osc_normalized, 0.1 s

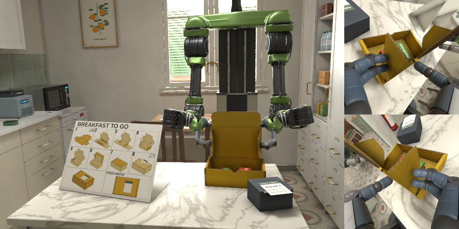R 540 -78 1019, 40 73 -56, 61 -67 -43, 37, tips 0 -26 128, 12 29 130, -12 28 129. L 544 86 1019, 45 -67 -59, -57 -72 39, 48, tips 0 33 130, 12 -32 130, -12 -32 131. Base. Camera 1839 40 1381, -96 -23 -18, -23 97 -4

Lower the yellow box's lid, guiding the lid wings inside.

[-0.003, 0.009, 0.000, 0.014, 0.000, 0.025, 0.55, 0.000, 0.000, 0.000, 0.000, 0.000, 0.000, 0.000, 0.000, 0.000, 0.003, 0.002, 0.000, 0.000, 0.000, 0.000, 0.25, 0.000, 0.000, 0.000, 0.000, 0.000, 0.000, 0.000, 0.000, 0.000, 0.000, 0.000, 0.000]
